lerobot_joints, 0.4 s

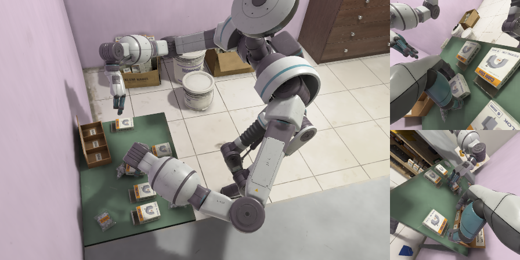R joints 71 45 -31 108 84 -85 -48, 688 -195 940, 16 -1 -99, 4 100 0, 44, tips 21 14 150, 22 102 151, 8 54 93. L joints 82 47 -62 106 92 -66 -67, 663 93 834, 24 -8 -97, 33 95 0, 62, tips 21 -17 153, 29 -99 154, 6 -99 154. Torso joints 419. Base. Camera 728 979 2036, -23 -63 -74, -95 31 3
{"right_j1.pos": 70.7, "right_j2.pos": 44.7, "right_j3.pos": -30.6, "right_j4.pos": 107.5, "right_j5.pos": 84.0, "right_j6.pos": -85.4, "right_j7.pos": -47.6, "right_grip.pos": 37, "right_thumb_x.pos": 20.8, "right_thumb_y.pos": 14.1, "right_thumb_z.pos": 150.1, "right_index_x.pos": 21.5, "right_index_y.pos": 102.3, "right_index_z.pos": 151.3, "right_middle_x.pos": 8.5, "right_middle_y.pos": 54.4, "right_middle_z.pos": 92.9, "left_j1.pos": 82.2, "left_j2.pos": 46.7, "left_j3.pos": -62.1, "left_j4.pos": 105.6, "left_j5.pos": 92.5, "left_j6.pos": -65.9, "left_j7.pos": -66.7, "left_grip.pos": 52, "left_thumb_x.pos": 21.1, "left_thumb_y.pos": -16.6, "left_thumb_z.pos": 153.2, "left_index_x.pos": 29.5, "left_index_y.pos": -98.7, "left_index_z.pos": 154.3, "left_middle_x.pos": 5.5, "left_middle_y.pos": -99.4, "left_middle_z.pos": 154.4, "t1.pos": 418.5, "forward.pos": 0.0, "left.pos": 0.0, "turn_left.pos": 0.0}

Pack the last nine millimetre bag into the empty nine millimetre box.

{"right_j1.pos": 70.7, "right_j2.pos": 44.7, "right_j3.pos": -30.6, "right_j4.pos": 107.6, "right_j5.pos": 83.9, "right_j6.pos": -85.4, "right_j7.pos": -47.6, "right_grip.pos": 37, "right_thumb_x.pos": 20.8, "right_thumb_y.pos": 13.9, "right_thumb_z.pos": 150.1, "right_index_x.pos": 21.7, "right_index_y.pos": 102.3, "right_index_z.pos": 151.1, "right_middle_x.pos": 8.5, "right_middle_y.pos": 54.4, "right_middle_z.pos": 92.7, "left_j1.pos": 82.6, "left_j2.pos": 49.4, "left_j3.pos": -62.2, "left_j4.pos": 109.6, "left_j5.pos": 93.1, "left_j6.pos": -65.5, "left_j7.pos": -64.8, "left_grip.pos": 40, "left_thumb_x.pos": 21.7, "left_thumb_y.pos": -30.1, "left_thumb_z.pos": 152.1, "left_index_x.pos": 29.2, "left_index_y.pos": -90.3, "left_index_z.pos": 153.4, "left_middle_x.pos": 5.8, "left_middle_y.pos": -95.3, "left_middle_z.pos": 154.1, "t1.pos": 418.2, "forward.pos": 0.1, "left.pos": 0.0, "turn_left.pos": 0.0}
